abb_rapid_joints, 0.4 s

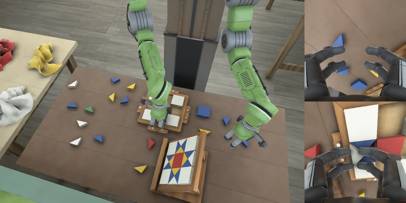R joints -31 -38 64 55 150 97 6, 337 -46 32, 0 0 -100, -100 9 0, 13, tips 19 -15 130, 18 13 131, -18 10 132, -18 -12 132. L joints 21 -32 45 80 143 113 -104, 352 301 63, 0 0 -100, 69 -72 0, 39, tips 18 28 131, 18 -28 131, -18 -28 130, -18 28 131. Torso joints 848. Base. Camera 776 88 914, -51 -19 -84, -29 96 -4
T_ROB_R: MoveAbsJ [-30.6,-38.2,64.5,54.8,150.3,97.4,5.9], vmax, fine, tool0;
T_ROB_R: g_MoveTo 12.7;
T_ROB_R: Set_thumb [18.8,-15.3,130.3];
T_ROB_R: Set_index [18.4,13.4,130.8];
T_ROB_R: Set_middle [-18.4,10.4,131.5];
T_ROB_R: Set_ring [-18.4,-11.6,132.0];
T_ROB_L: MoveAbsJ [20.8,-32.0,44.7,80.1,142.6,113.5,-104.2], vmax, fine, tool0;
T_ROB_L: g_MoveTo 39.3;
T_ROB_L: Set_thumb [18.4,27.5,130.8];
T_ROB_L: Set_index [18.4,-27.8,130.7];
T_ROB_L: Set_middle [-18.4,-27.9,130.4];
T_ROB_L: Set_ring [-18.4,28.1,130.6];
Set_torso [847.5];
Set_base [0.0,0.0,0.0];

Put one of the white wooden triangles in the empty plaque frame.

T_ROB_R: MoveAbsJ [-30.6,-37.4,63.4,54.2,150.7,96.2,6.3], vmax, fine, tool0;
T_ROB_R: g_MoveTo 0.0;
T_ROB_R: Set_thumb [18.7,-10.5,127.5];
T_ROB_R: Set_index [18.4,2.1,125.2];
T_ROB_R: Set_middle [-18.4,0.6,125.5];
T_ROB_R: Set_ring [-18.4,0.9,124.9];
T_ROB_L: g_MoveTo 39.6;
T_ROB_L: Set_thumb [18.4,27.3,130.8];
T_ROB_L: Set_index [18.4,-27.5,130.8];
T_ROB_L: Set_middle [-18.4,-27.4,130.5];
T_ROB_L: Set_ring [-18.4,27.7,130.7];
Set_base [-0.1,0.0,0.0];
